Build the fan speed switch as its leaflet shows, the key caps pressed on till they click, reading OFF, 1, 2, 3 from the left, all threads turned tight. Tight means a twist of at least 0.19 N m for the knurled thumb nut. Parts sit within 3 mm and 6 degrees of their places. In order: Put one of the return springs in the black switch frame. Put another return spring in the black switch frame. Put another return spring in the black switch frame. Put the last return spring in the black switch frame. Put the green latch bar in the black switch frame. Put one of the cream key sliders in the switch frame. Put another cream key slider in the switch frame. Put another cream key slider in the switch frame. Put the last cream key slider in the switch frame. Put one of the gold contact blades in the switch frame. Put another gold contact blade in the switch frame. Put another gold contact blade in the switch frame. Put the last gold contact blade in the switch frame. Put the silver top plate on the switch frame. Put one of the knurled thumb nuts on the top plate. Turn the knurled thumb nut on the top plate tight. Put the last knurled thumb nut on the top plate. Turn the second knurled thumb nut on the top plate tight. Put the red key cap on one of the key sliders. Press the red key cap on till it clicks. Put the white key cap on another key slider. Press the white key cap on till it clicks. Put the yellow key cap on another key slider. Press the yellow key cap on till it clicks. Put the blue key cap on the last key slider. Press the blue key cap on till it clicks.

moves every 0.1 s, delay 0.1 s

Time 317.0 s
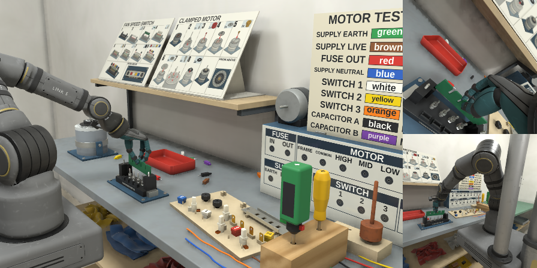C513 R454589534509599504584490554000t513533604i520543605m505545604e375512470

R500502501497499498500
R500502501497500497500t501511496m500495498
R500503501497500497500
R500503501497500497500
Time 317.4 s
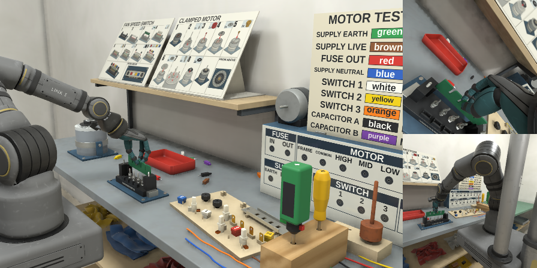C513 R454590534512599502583489555000t513533604i520543605m505545604e373514471

hold
R501501500498500499500
hold
hold
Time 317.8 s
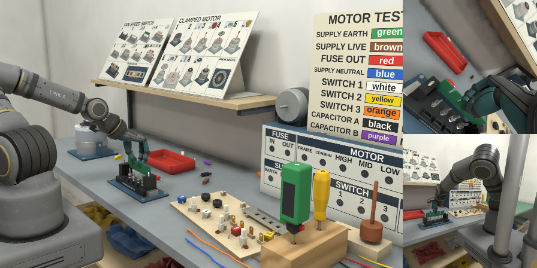C513 R454591534514599499583489555000t513533604i520543605m505545605e371517472

hold
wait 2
R501504500
R501508500
R501513500
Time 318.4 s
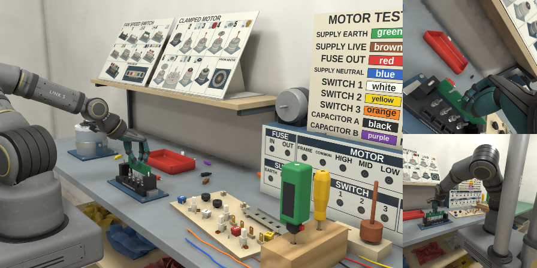C513 R454591534514599498583489555000t513533604i520543605m505545605e371517472

R501515499500500499500
R501515499
R501514499499500499500
hold
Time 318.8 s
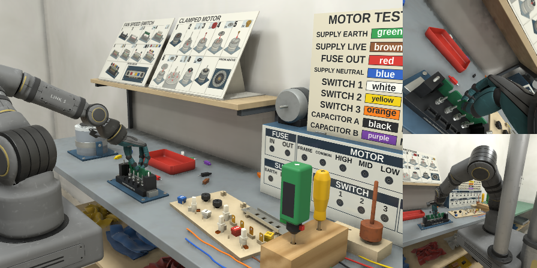C513 R454595534515599498583488555000t513533604i520543605m505545605e371518474

R501505500
hold
hold
hold
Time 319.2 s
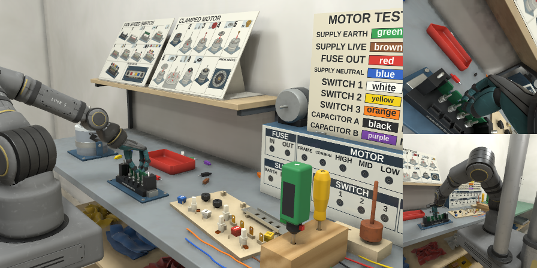C513 R454598534516599497583488555000t513533604i520543605m505545605e372519475

Rt501509497i499497499m500496498
Rt500503499i500499499m500499499
Rt500499500i500501500m500501500
Rt500499500i500501500m500501500
Rt500498500i500502500m500502500
Rt500498500i500502500m500503500
Rt500498500i500502500
Ri500504500m500503500
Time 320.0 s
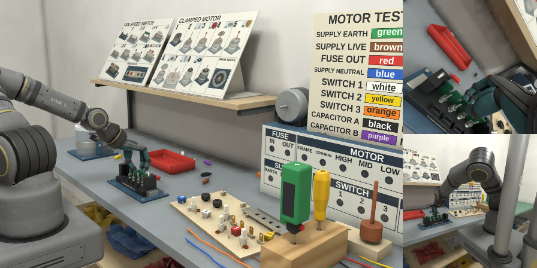C513 R454598534516599497583488555004t512530604i520546605m505548605e371519475

Rt500499500i500504500
Rt500499500
hold
Rt500499500
hold
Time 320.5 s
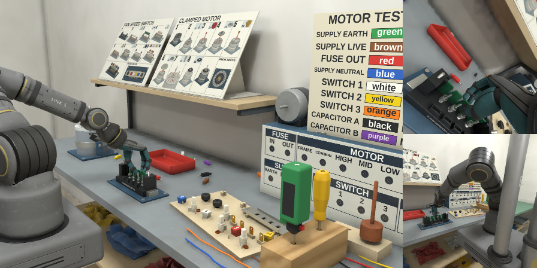C513 R454598534516599497583488555010t512528604i520551605m505551605e371519475

hold
R501496499t500499501
R501492499
R501489499
R501488499
R501491500
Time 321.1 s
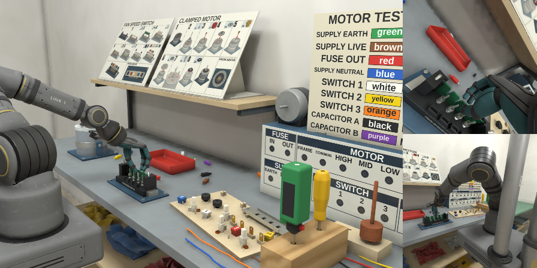C513 R454595534516599497583488555011t512527605i520551605m505551605e371519474

hold
hold
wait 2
Rt501499500i500502501
Rt500491502i499512503m500495497
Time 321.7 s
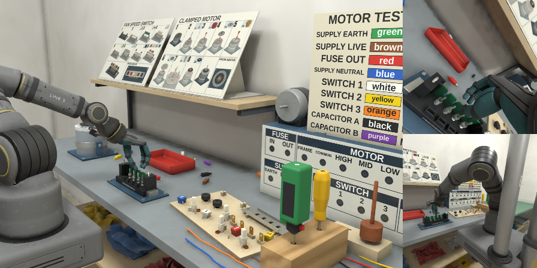C513 R454594534516599497583488555011t512527605i520551605m505551605e371518474

Rt500478501i499525502m499485480
Rt500469499i497531499m500487467
Rt500471497i494526496m500494467
Rm501500481
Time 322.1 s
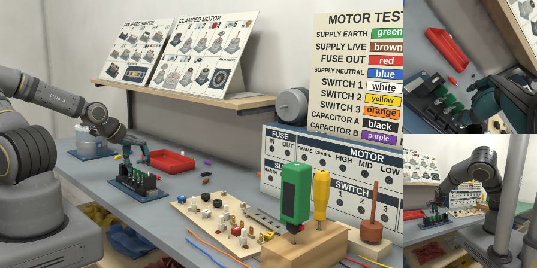C513 R454594534516599497583488555043t512503606i518580607m504536578e371518474

Ri496505498m501499492
Rm500500496
Rm500500497
R502496499t500509501i499495501
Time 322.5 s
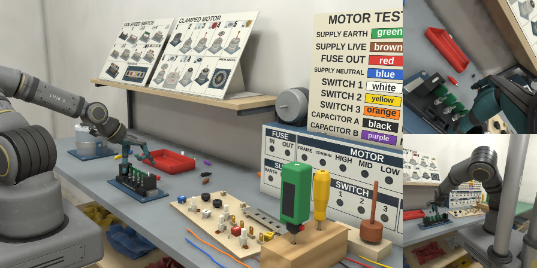C513 R454594534516599497583488555060t512490603i513589604m505536564e371518474

R503491498501501500500t500511501i499490501
R507483493501505500500t500513501i500488501
R515476485502511501500t500512500i500487500
R524474477503517502500t500512500i500488500
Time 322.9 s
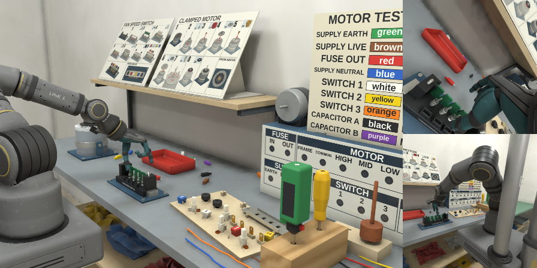C513 R455590533516599497584488553042t512502605i513577605m505536563e370518473

R533476469504523502500t500512500i500488500
R538480464504527502500t500511500i500488500e499517515
R541485461504530502500t500509500i500488500
R542489460504531502500t500508500i500495500
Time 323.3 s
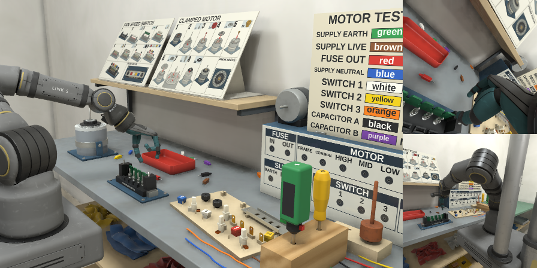C513 R465583524513599498595488530020t512516605i513561605m505536563e369521474

R542492459504532502500t500503500i500495500
R543494458504532502500t500504500
R543497458503532502500t501504499i501495499
R543499458503531502500t501512497i502487497m500500498
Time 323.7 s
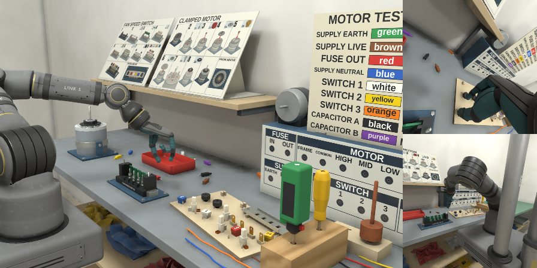C513 R478581511510600499599490496011t513522605i513555606m505536563e373526482

R543501459502531502500t500501500i499500500m500501500
R542502459502531503500i499504501
R543504459502531503500m500500501
R543505459502531502500e550515526
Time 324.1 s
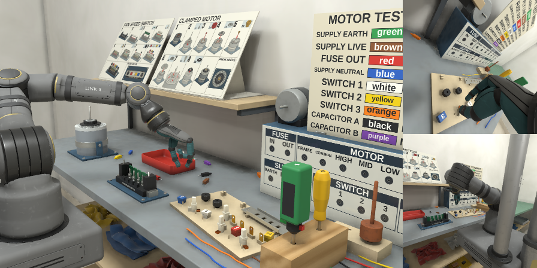C513 R491581498506600499592494462007t513525604i513553605m505537562e384529492

R542507458502532502500e554517523
R542510459502531502500e557517519
R542513459502531503500e561516514
R540516461501529502500
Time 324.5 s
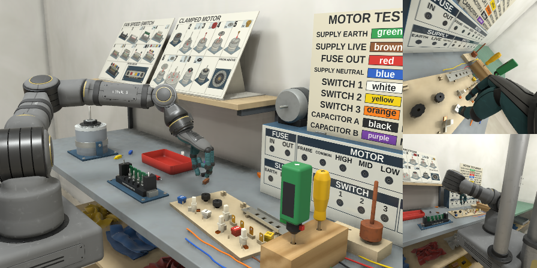C513 R504583485503600499574497433009t513524605i513554605m505537563e400534499

R537520464501527502500
R529521470501522502500
R520520479501515501500
R511516488500509501500
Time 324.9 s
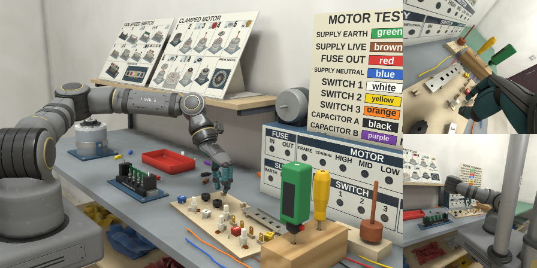C513 R515589475500600500552500415009t513524605i513554605m505537563e419539502

R505509494500504500500
hold
hold
hold
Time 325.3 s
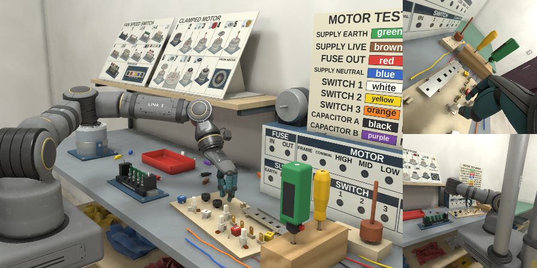C513 R517593473500600500548500412009t513524605i513554605m505537563e424541501

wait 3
R501507500
R501513501
R501518501
R501519500
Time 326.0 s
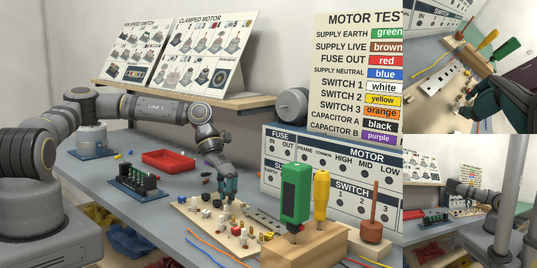C513 R517595473500600500548500412009t513524605i513554605m505537563e424542502

R501515500
hold
hold
hold
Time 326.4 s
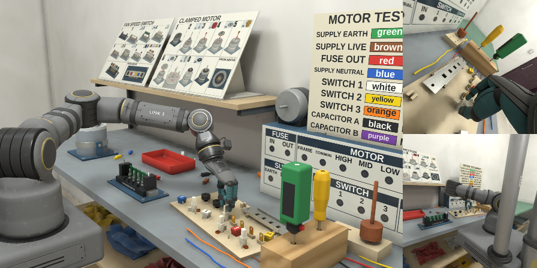C513 R517599473500600500548500412009t513524605i513554605m505537563e424544502

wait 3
Rt500506500i500495500
hold
Rt500506500i501494500
Rt500505500i501494500
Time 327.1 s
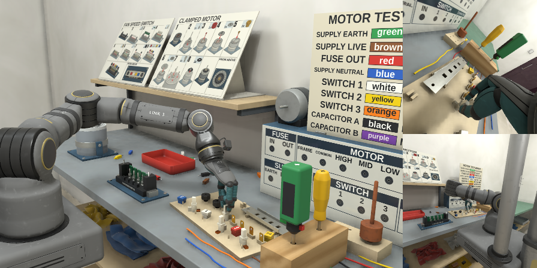C513 R517600473500600500548500412003t513528605i513551606m505537563e424544502

Rt500505500i501494500
Rt500502499i500497499
Rt501506497i501493497m500500499
Rt501510496i502490496m500500497
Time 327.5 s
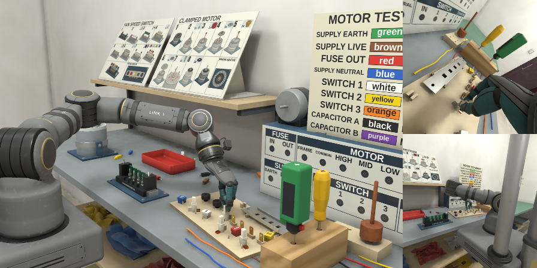C513 R517599473500600500548500412000t513530605i513548606m505537563e424544502

R500497500
R499491500t501510497m500500497
R494481505500499500500m500500497e490496501
R486471513
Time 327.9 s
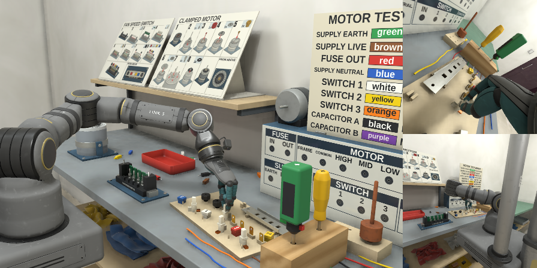C513 R517599473500600500548500412000t513531604i514547606m505537559e424543502

R475466524500498500500m500500497
R464466534500498500500
R456470541500498500500
R451475545499498500500i501490496m500500498
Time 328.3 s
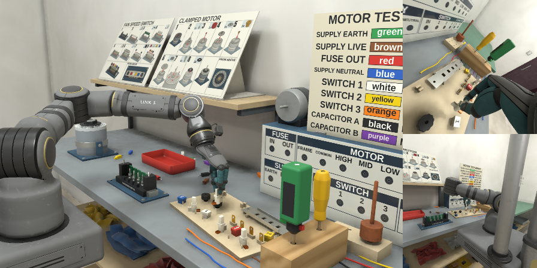C513 R510589479501600500549500413000t513531604i514547606m505537556e416540502

R449479547499498500500e453501496
R448483548499498500500e455503494
R447486548m500501498e459504493
R447488549500498500500e463504492
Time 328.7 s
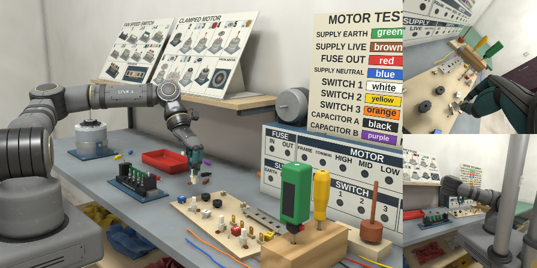C513 R495582494501600499551499414000t513531604i514547605m505537554e401540501

R447490550500498501500e467504491
R447493550500497501500
R446495550
R446497550499497500500
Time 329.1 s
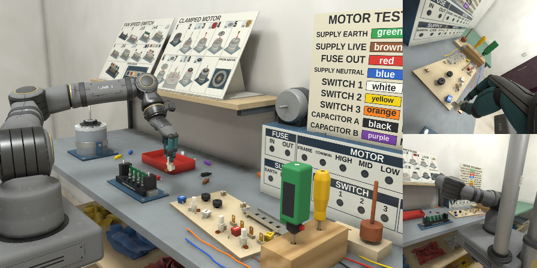C513 R478579510502600499553498415000t513531604i514547605m505538553e390541499

R446500550
R446503550499498500500e488507496
R449507548500498501500e493508498
R453512544500498501500e496510500
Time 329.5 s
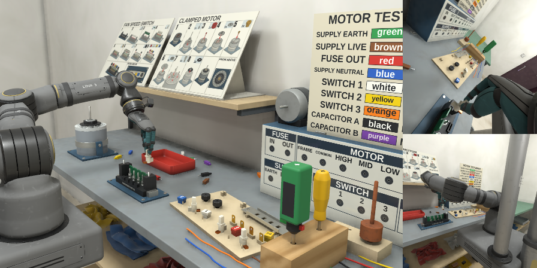C513 R460578526502600498556497417000t513531604i514547605m505538553e384542496

R462516536500498501500
R474518524
R485515514
hold
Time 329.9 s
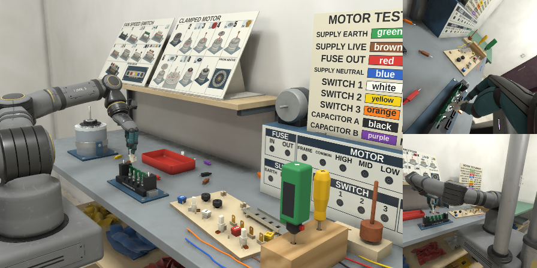C513 R447582538502600498557497418000t513531604i514547605m505538553e383545496

R498504502
hold
hold
hold
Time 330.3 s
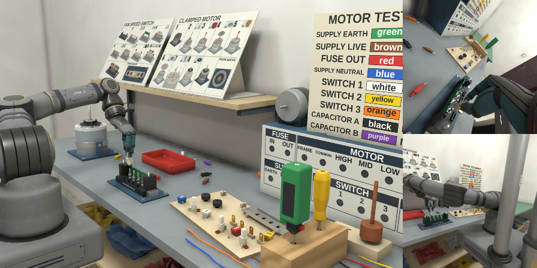C513 R445585540502600498558497418000t513531604i514547605m505538553e383546496

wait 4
Rt502509497i501491497
hold
hold
R501502500
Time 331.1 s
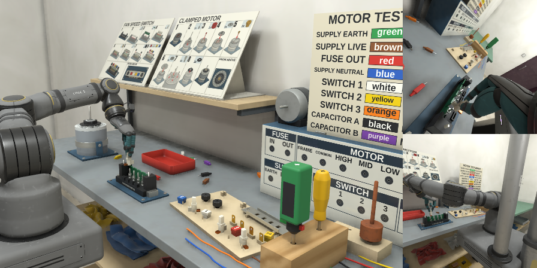C513 R445585540502600498558497418000t513531604i513547606m505538553e383546496

R501503500499500499500
R502505500
R502505500499501499500
R502508500
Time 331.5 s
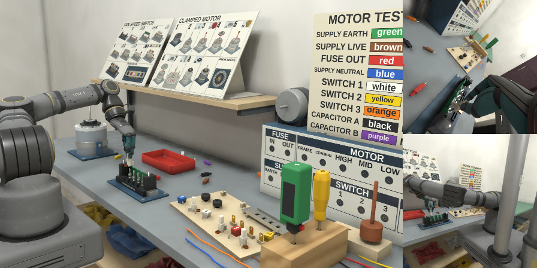C513 R446586540502600497558496418000t513531604i513547606m505538553e383547497

R501512500
R501514500
R501515499
hold
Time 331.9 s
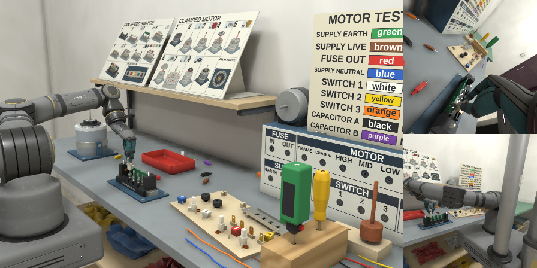C513 R446590540503600497557496418000t513531604i513547606m505538553e383548497

R501506499
hold
hold
hold
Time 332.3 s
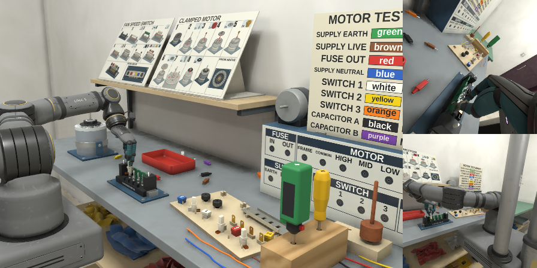C513 R446592540503600497557496418000t513531604i513547606m505538553e383549497

Rt501507498i501493497
Rt500502499i500497499
R500499500t500499500i500501500
Rt500499500i500501500
Rt500498500i500502500
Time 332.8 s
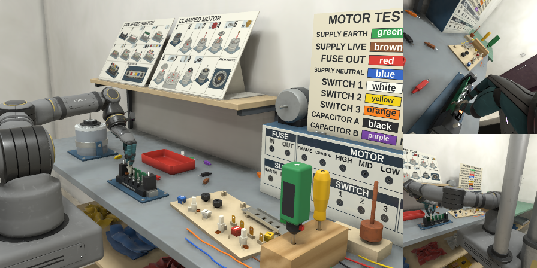C513 R446592540503600497557496418000t513530604i513548606m505538553e383549497

Rt500498500i499502500
Rt500497500i499504500
Rm500499502
Ri500502500m500500504
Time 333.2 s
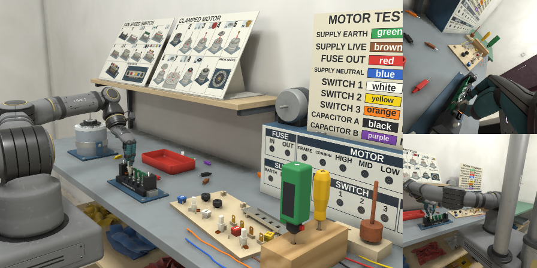C513 R446592540503600497557496418004t513528604i513551606m505538553e383549497

Rm500499507
hold
Rm500501503
Rm500500502
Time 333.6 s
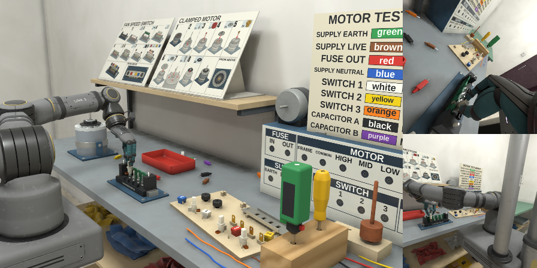C513 R446592540503600497557496418005t513526604i513553606m505536559e383549497

Rm500500502
Rm500500502
hold
Rm500500501
R501499500t500498500i500502500
R501493500
R503486498t500498500
R512479487500499500500
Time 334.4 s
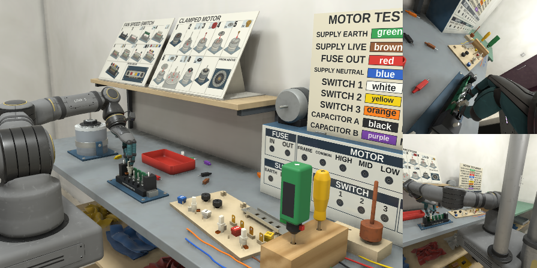C513 R446591540503600497557496418007t513525604i513554606m505537562e383549497

R523475474500498500500e494492496
R534478459
R542483449501498501500
R546489443501497501500
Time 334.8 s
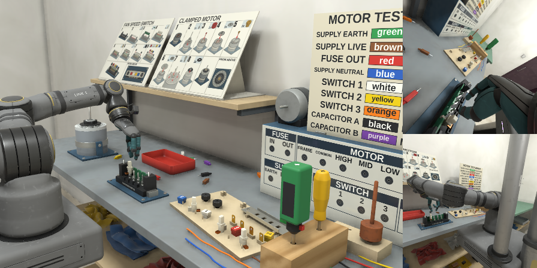C513 R451585534503600497558496419009t513524604i513555606m505537562e381546496

R548494440e499493498
R548498439500497500500
R548500438
R549503438500497500500
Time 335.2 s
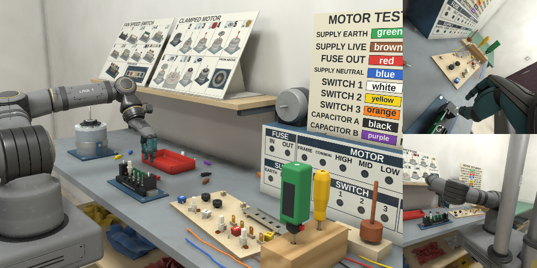C513 R466582516501600499560498420009t513524604i513555606m505537562e381543495

R549504438
R549506439500497500500e525492509
R549507439
R549509439500497500500
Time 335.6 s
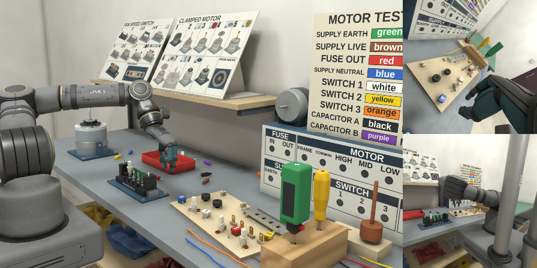C513 R481583497501600499562499422009t513524604i513555606m505537562e386539497

R549510439
R549511439501497500500
R549512440e552485504
R547513443501498499500e554487501
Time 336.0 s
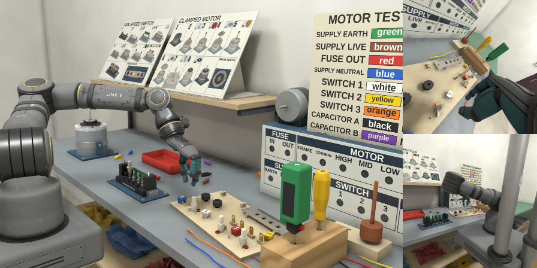C513 R496586478500600499565500424009t513524604i513555606m505537562e399535499

R543514449500498499500e553490498
R535513460e543492496
R526511473e532495496
R516508485e519499498
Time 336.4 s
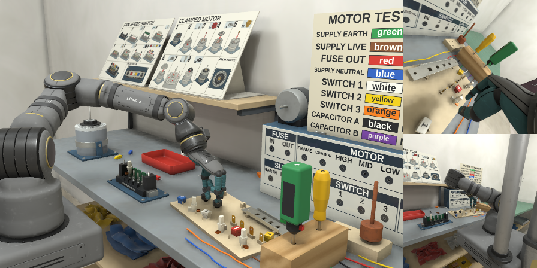C513 R509590462500600500566500425009t513524604i513555606m505537562e415531499

Re509500499
hold
hold
hold
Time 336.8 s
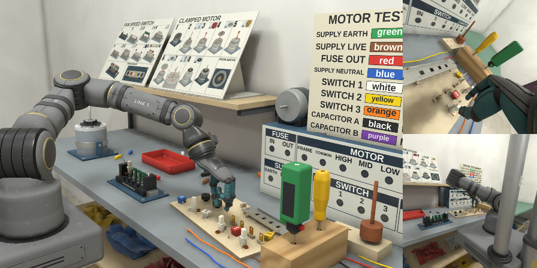C513 R513592458500600500566500425009t513524604i513555606m505537562e420531499

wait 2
R503496501501497500500
R506493502501493500500
R508490503500484500500
R509489503500474500500
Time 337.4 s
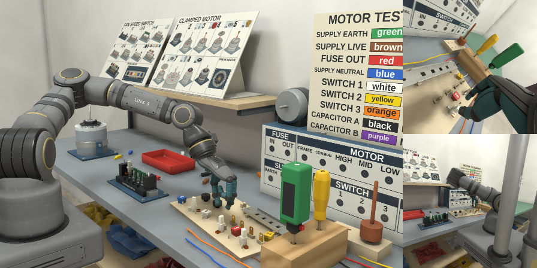C513 R514591458500600500570500428009t513524604i513555606m505537562e420529498

R507490502500463500500
R505492501500456500500
R503494500500452500500e512427427
R501496500500451500500e518432409
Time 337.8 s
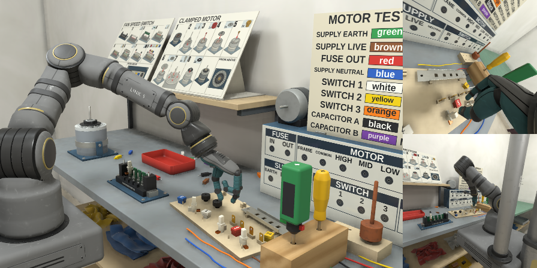C513 R516588459499600501592501461009t513524604i513555606m505537562e421514489

R500497500500450500500e521445401
R500495500500449499500
R500493500500449499500
R501491500501448498500
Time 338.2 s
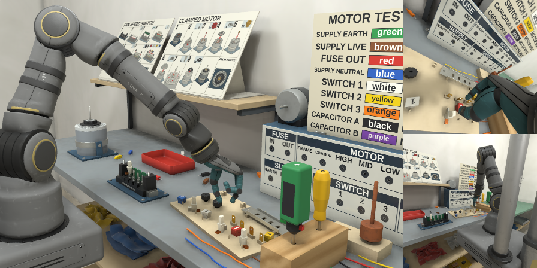C513 R516589459497600500599503514009t513524604i513555606m505537562e428496461

R501493500501448498500
R500497500502448498500
R499500500502448499500e530513503
R498502499501449500500
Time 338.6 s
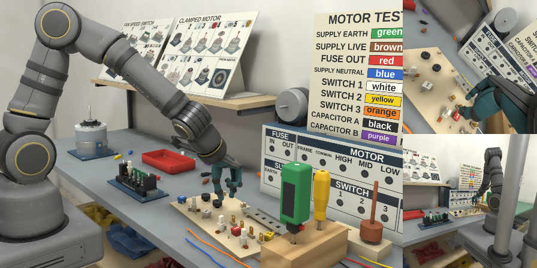C513 R516587459499600499577501564009t513524604i513555606m505537562e433494450

R497502499501449501500
R496503499501449501500
R496504498500449501500
R496505498500449501500
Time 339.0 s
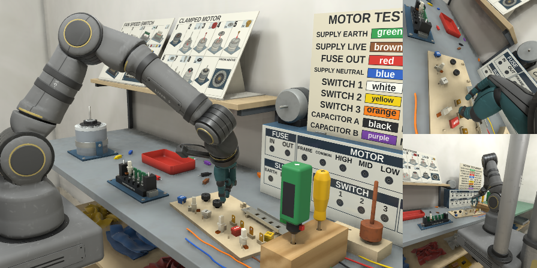C513 R515587459500600499531501595009t513524604i513555606m505537562e444500451

R497506498500450501500
R497507498500450501500
R497508498501453501500e527525504
R497509498501458500500e523523505
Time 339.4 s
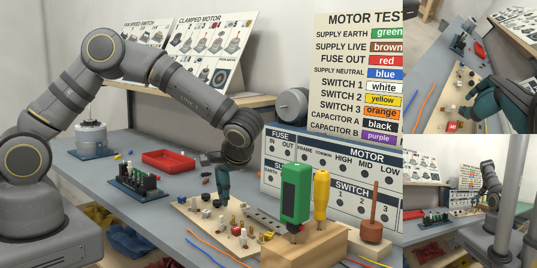C513 R514589458500600499476501597009t513524604i513555606m505537562e454507451

R498510498500468500500
R499510498500478500500
hold
hold
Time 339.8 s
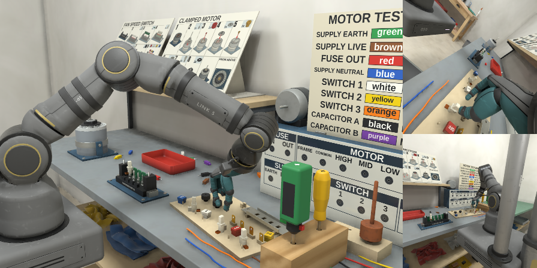C513 R513592458500600499444500583009t513524604i513555606m505537562e460513453

hold
hold
R500500500
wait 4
R499500500
hold
hold
